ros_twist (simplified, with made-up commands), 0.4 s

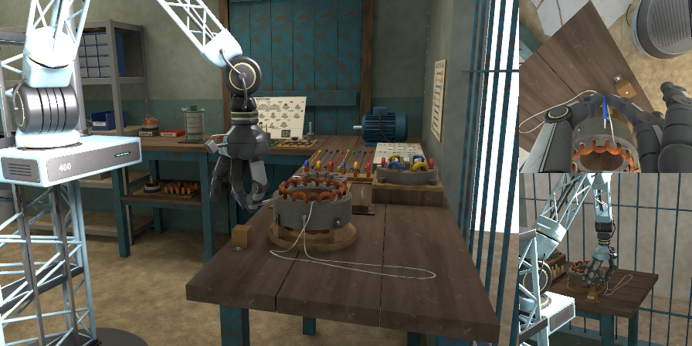R 645 46 129, 0 0 -100, -87 49 0, 3, tips 0 -16 175, 30 101 174, 0 11 177, -30 100 175. Base. Camera 1075 -780 406, -42 88 -22, 90 43 -3

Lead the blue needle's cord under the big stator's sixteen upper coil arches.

twist: {linear: {x: 0.060, y: 0.055, z: -0.001}, angular: {x: -0.01, y: 0.01, z: 0.13}}
gripper: {position: 0.000}
thumb: {thumb_x: 0.000, thumb_y: 0.000, thumb_z: 0.000}
index: {index_x: 0.000, index_y: -0.008, index_z: 0.004}
middle: {middle_x: 0.000, middle_y: 0.000, middle_z: 0.000}
ring: {ring_x: 0.000, ring_y: -0.005, ring_z: 0.002}
cmd_vel: {linear: {x: 0.000, y: 0.000}, angular: {z: 0.000}}
